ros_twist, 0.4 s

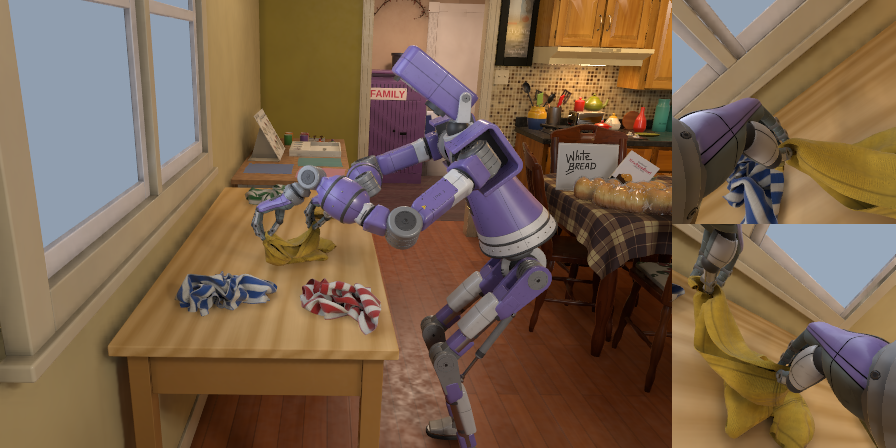R 546 63 908, 33 -11 -94, 89 -30 35, 0, tips 16 44 121, 21 58 124, 4 57 124, -13 55 121. L 679 214 927, 15 -1 -99, -99 8 -15, 1, tips 15 -42 122, 21 -58 125, 4 -57 125, -12 -52 122. Base. Camera 508 1755 1450, -2 -95 -30, -100 1 2

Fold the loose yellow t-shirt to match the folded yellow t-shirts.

right_twist: {linear: {x: 0.012, y: -0.101, z: 0.132}, angular: {x: 0.00, y: -0.02, z: 0.31}}
right_gripper: {position: 0.000}
right_thumb: {thumb_x: 0.000, thumb_y: 0.000, thumb_z: 0.000}
right_index: {index_x: -0.001, index_y: -0.004, index_z: -0.001}
right_middle: {middle_x: 0.000, middle_y: 0.000, middle_z: 0.000}
right_ring: {ring_x: 0.000, ring_y: 0.000, ring_z: 0.000}
left_twist: {linear: {x: -0.052, y: -0.058, z: 0.120}, angular: {x: -0.02, y: -0.15, z: 0.00}}
left_gripper: {position: 0.000}
left_thumb: {thumb_x: 0.000, thumb_y: 0.000, thumb_z: 0.000}
left_index: {index_x: 0.002, index_y: 0.003, index_z: 0.001}
left_middle: {middle_x: 0.000, middle_y: 0.000, middle_z: 0.000}
left_ring: {ring_x: 0.000, ring_y: 0.000, ring_z: 0.000}
cmd_vel: {linear: {x: 0.000, y: 0.000}, angular: {z: 0.000}}
